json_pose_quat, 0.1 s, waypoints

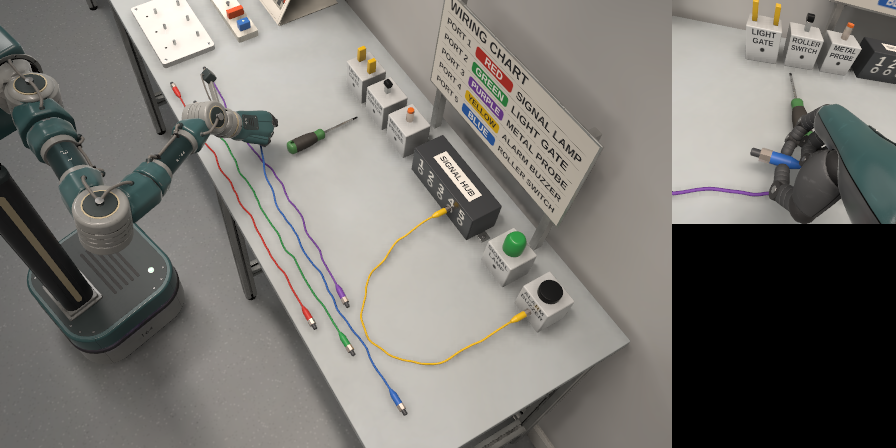R 434 -387 64, 22 33 -92, 83 -56 0, 2, tips 18 34 106, 19 57 108, 6 45 62, -10 44 55, -22 42 50. Base. Camera -141 -1231 1300, 36 37 -86, 71 -70 0
{"arm": {"position": [0.434, -0.387, 0.064], "rotation": [0.095, -0.867, -0.457, -0.176], "gripper": 0.002, "thumb": [0.018, 0.034, 0.106], "index": [0.019, 0.057, 0.108], "middle": [0.006, 0.045, 0.062], "ring": [-0.010, 0.044, 0.055], "little": [-0.022, 0.042, 0.050]}, "base": [0.000, 0.000, 0.000]}

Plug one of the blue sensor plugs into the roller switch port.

{"arm": {"position": [0.468, -0.414, 0.069], "rotation": [0.064, -0.928, -0.316, -0.190], "gripper": 0.000, "thumb": [0.019, 0.042, 0.102], "index": [0.020, 0.050, 0.104], "middle": [0.006, 0.044, 0.063]}}
